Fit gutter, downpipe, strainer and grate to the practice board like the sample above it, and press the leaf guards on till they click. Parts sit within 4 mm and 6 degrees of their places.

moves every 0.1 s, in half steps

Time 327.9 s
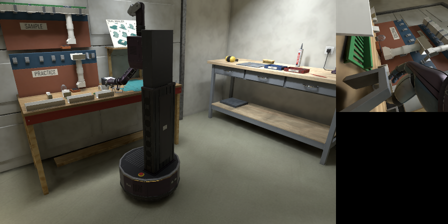C521 R361624760459567562414450496032t513517604i520561605m505561606r491535552l482533547e443559756

R506488487r500500502l500500501
R518470471r500500502
R520460462490496499500
R516460464480488498500r500500501l501500501e536476526
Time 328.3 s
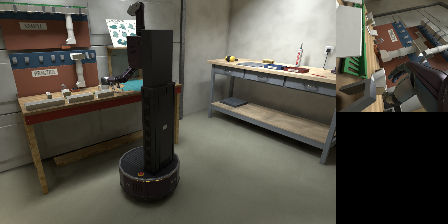C521 R364618755458570558413450497031t513518604i520561605m505561606r491535554l482533548e446556759

R510466471472484499500l501500501
R503474479466482499500l500500501
R499480483466480499500r500499501l500500502
R499482483467480498500
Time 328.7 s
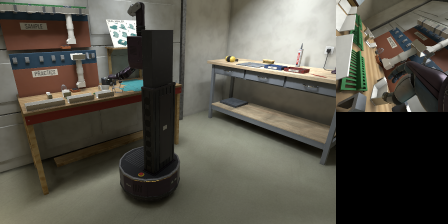C521 R365614750452581534413451496031t513518604i520561605m505561606r491534555l482533550e453551764

R499480483467482498500
R499482483464482498500
R499482486466482499500
R498484487469482499500
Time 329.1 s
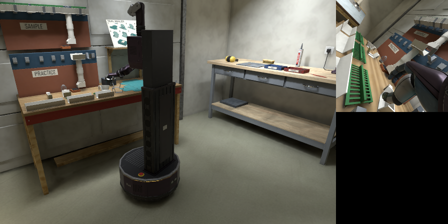C521 R365610746451587507413451497031t513518604i520561605m505561606r491534556l482533550e458547766

R499490489479488500500
R501496493490494499500
hold
hold
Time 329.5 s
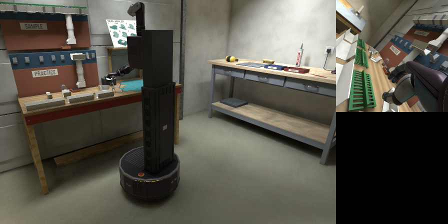C521 R365610745452587498413452497031t513518604i520561605m505561606r491534556l482533550e460548766

B501499500
B507491499
B515479496
B521471495
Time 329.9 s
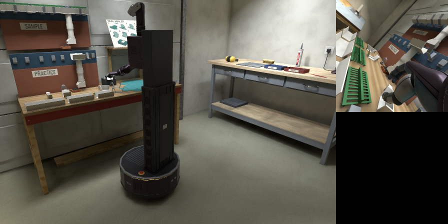C521 R366609752452587499413452497031t513518604i520561605m505561606r491534556l482533550e461548772

B520472495
R499500501 B514481497
hold
hold
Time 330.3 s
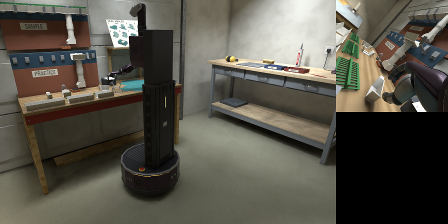C521 R366610763451587498413451499031t513518604i520561605m505561606r491534556l482533550e462548782

hold
hold
hold
hold
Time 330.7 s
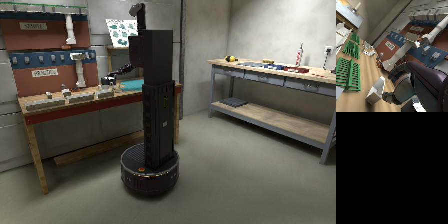C521 R366610762452587499413452498031t513518604i520561605m505561606r491534556l482533550e462548782

hold
hold
R496518496
R491536495
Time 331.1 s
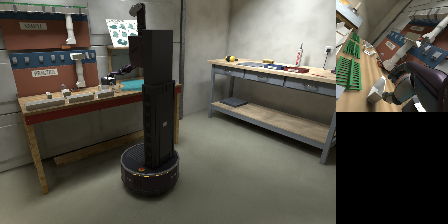C521 R366612761452587499413452498031t513518604i520561605m505561606r491534556l482533550e461549781

R488536495
R490524496
R496514496
R499506499
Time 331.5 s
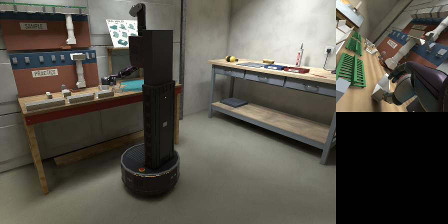C521 R364617761452587499413452498031t513518604i520561605m505561606r491534556l482533550e460555779

hold
R500500497
R500500497
hold
R499500499t500504500i499495500m500494499
R496510499
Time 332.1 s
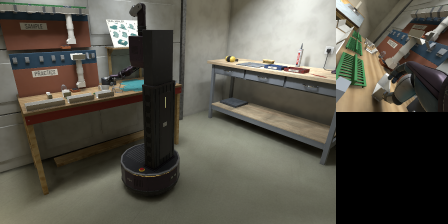C521 R364618761451587499413451498027t513519604i520559605m505559605r491534556l482533550e460555779

R490522499t500504500i500495500m500494500
R489530498t500504500i500495500m500495500
R490532499i500495500m500495500
R493524496t500504500i500494500m500495500
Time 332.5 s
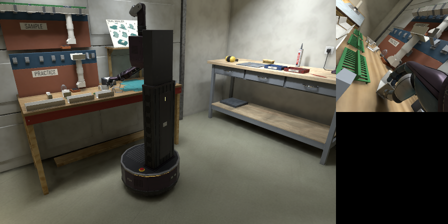C521 R362624761452588499412452498016t513523604i520553606m505552605r491534556l482533550e459561775

R496516499t500504500i500494500m500495500
Rt500504500i500494500m500495500
Rt500504500i500494500m500495500
R500498497t499504500i500494500m500495500
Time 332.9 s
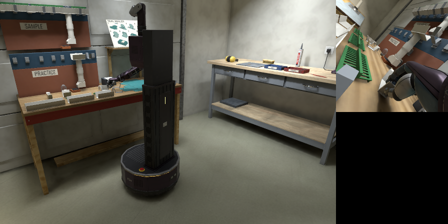C521 R361625761452587499413452498005t513528604i520546606m505546605r491534556l482533550e458564774

Rt499504500m500495500
Rt500504500i500496499
Rt501509497i498493497m500495497
Rt504529485i495484492m499486491r500500498l500500498
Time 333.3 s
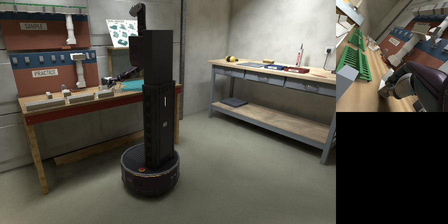C521 R361625761452587499413452498000t512530605i520542605m505543605r491534556l482533550e458564774

Rt508543468i492476486m498479483l501500498
R500496497t509546462i491474483m497476481r500500497
R500482497i491473483l501501498e494478510
R499466499t509544464r500500498l501500498
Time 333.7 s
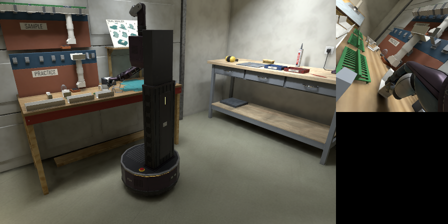C521 R361623761451587499413451498000t512533603i520542605m505543605r491534553l482533548e458562775

R499444499500502500500m497475481r500500498
R497426500500504500500r500500498l500500498
R495414506501510501500
R491410508501516501500t510544463r500500498l500500498
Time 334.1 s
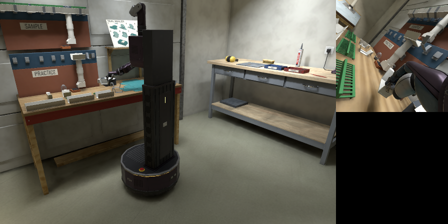C521 R360608762451587502413451503000t512533603i520542605m505543605r492533551l482533545e457549780

R488408511501520501500e483418517
R485404514501520501500r500501498l500501498
R485404514500522500500
R487410512500522500500
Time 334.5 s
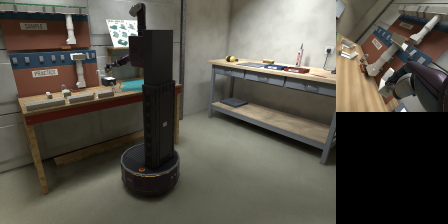C521 R357588766451587510415450516000t512533603i520542605m505543605r492534549l482534544e454533783

R489428509501516501500e489444501
R492446506501512501500m497475480r500501499l500501499
R494470500
hold
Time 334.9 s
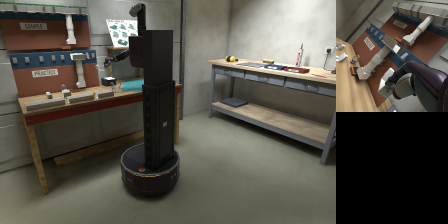C521 R356579767452586514416450522000t512533603i520542605m505543605r492535548l482535543e452524783

R500498497
Rt510544464r500501499
B499501500
B494508500
B486519500
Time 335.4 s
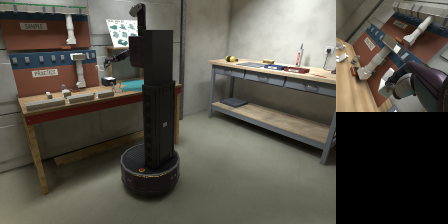C521 R356579767452586513417450522000t513533603i520542605m505543605r492536547l482535542e452524781

B479528499
B478530499
B484523500
B493510500
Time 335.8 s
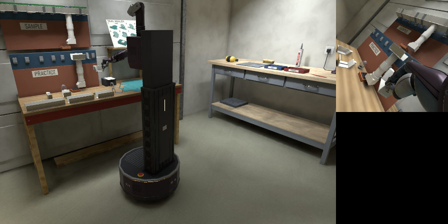C521 R355578749451586514417449522000t513533603i520542605m505543605r492536547l482535542e451524767

hold
hold
hold
hold
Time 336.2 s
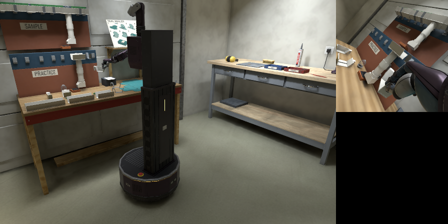C521 R356579752452586514417450522000t513533603i520542605m505543605r492536547l482535542e452524767

hold
R500498497
hold
hold
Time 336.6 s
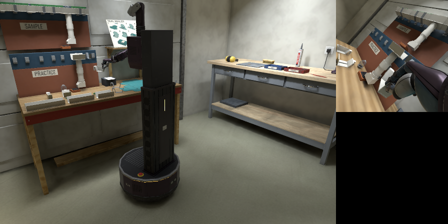C521 R356579752452586514417450522000t513533603i520542605m505543605r492536547l482535542e452524767

hold
R500494497500502500500
R498472496501512501500
R496446496501524501500
R493428499501534501500
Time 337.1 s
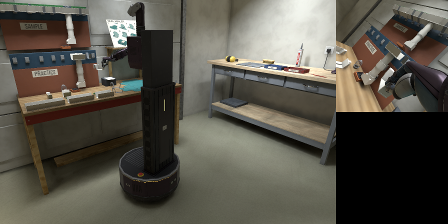C521 R355573752452586518419449529000t513533603i520542605m505543605r492536547l482535542e450521766

R489422503503538503500e469448483
R482422511503538503500e463448478
R477420517503538503500e459454474
R469420529501538501500e460458473
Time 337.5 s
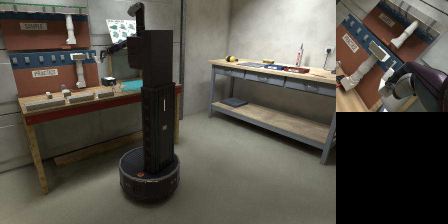C521 R352557755458585532431447550000t513533603i520542605m505543605r492536547l482535542e443511762

R463424539501536501500e460460470
R455432551503532503500
R449446557503528503500
R448464561500520503500
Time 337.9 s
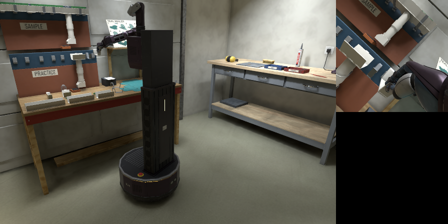C521 R343543766465584541445446564000t513533603i520542605m505543605r492536547l482535542e434505755

R452482559501512501500
R464494546e474510485
R475500531e481508488
R485500516e490506494
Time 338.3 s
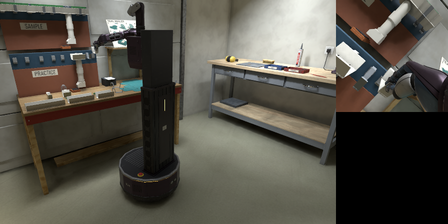C521 R335541776468584543449446567000t513533603i520542605m505543605r492536547l482535542e428507752

R493500507501500501500
hold
hold
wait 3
R501498496
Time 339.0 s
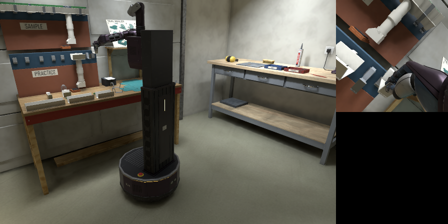C521 R334541777467584544449446567000t513533603i520542605m505543605r492536547l482535542e427508751

hold
hold
hold
R497500500494504498500
R495502503488506495500t509543465m497475479
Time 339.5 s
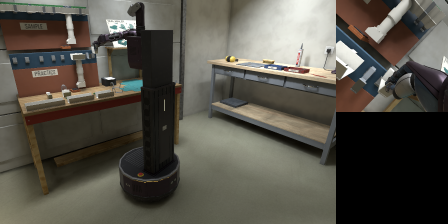C521 R334542778469586542450448569000t513533603i520542605m505543605r492536547l482535542e427508751

R492504503487506494500
R493504502490506494500
R497504500
R500504497499502499500
